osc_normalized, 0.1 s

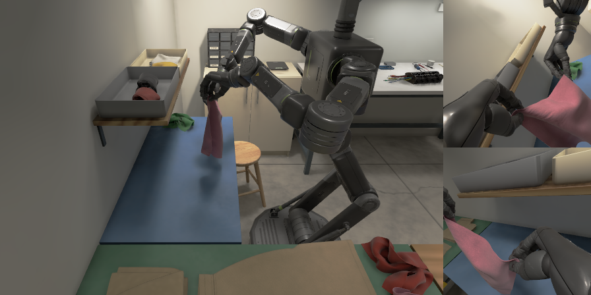R 461 -48 1052, -13 75 -65, 98 18 1, 0, tips 15 40 125, 22 52 126, 5 49 126, -13 47 121, -28 49 109. L 464 110 1148, 46 -15 -87, -56 71 -42, 0, tips 14 -43 122, 22 -54 125, 4 -54 125, -13 -50 121, -28 -52 109. Base. Camera 431 1033 1538, -1 -84 -55, -100 1 0

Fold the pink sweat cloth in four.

[0.002, -0.020, 0.017, -0.055, -0.015, -0.017, 1.00, 0.000, 0.000, 0.000, 0.000, 0.000, 0.000, 0.000, 0.000, 0.000, 0.000, 0.000, 0.000, 0.000, 0.000, 0.000, 0.004, 0.013, -0.027, 0.005, 0.044, 0.067, 1.00, 0.000, 0.000, 0.000, 0.000, 0.000, 0.000, 0.000, 0.000, 0.000, 0.000, 0.000, 0.000, 0.000, 0.000, 0.000, 0.000, 0.000, 0.000]
